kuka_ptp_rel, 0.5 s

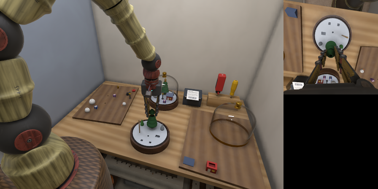R joints 30 6 39 100 1 33 -36, 463 -242 147, 3 -1 -100, -10 99 -1, 28. Torso joints 282. Base. Camera -164 -379 668, 81 24 -54, 27 -96 -3

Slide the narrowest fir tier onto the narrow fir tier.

PTP_REL {A1 -0.03, A2 0.51, A3 0.44, A4 -0.03, A5 0.03, A6 -0.93, A7 -0.01}
GRIP(19.4)
